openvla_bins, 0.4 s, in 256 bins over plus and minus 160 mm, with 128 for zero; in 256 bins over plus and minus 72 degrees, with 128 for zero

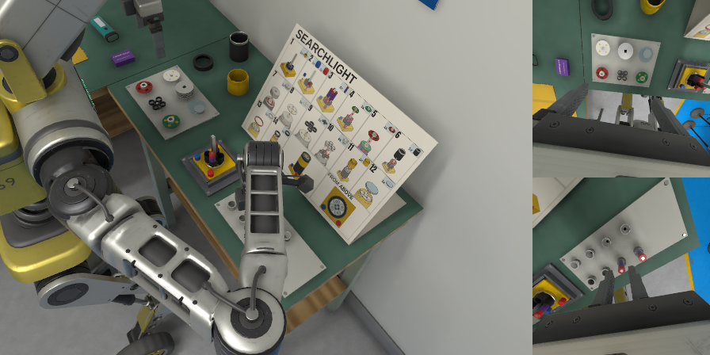R -18 87 882, -6 56 82, 28 80 -53, 26. L -269 -325 980, -6 56 83, 50 73 -46, 110. Base. Camera 860, 6 -56 -83

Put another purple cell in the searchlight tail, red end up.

128 134 137 129 128 128 59 128 128 128 128 128 128 255 128 128 128
